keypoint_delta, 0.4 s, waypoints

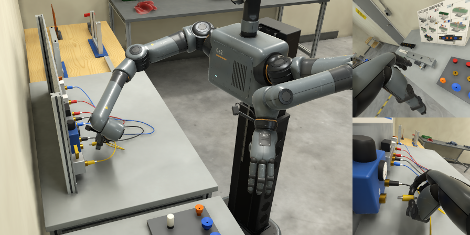R -311 1019 1365, -43 90 9, 5 -8 100, 1, tips 16 33 108, 25 56 109, 6 45 63, -14 43 56. L 239 772 895, 0 100 0, 13 0 99, 96, tips 17 13 122, 29 -106 123, 6 -107 125, -18 -107 121. Base. Camera 1075, 1 54 84, 100 -2 0

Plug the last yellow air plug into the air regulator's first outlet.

R490501496497499504497499495t504512494i499490493m500500500r500500500 L501500501
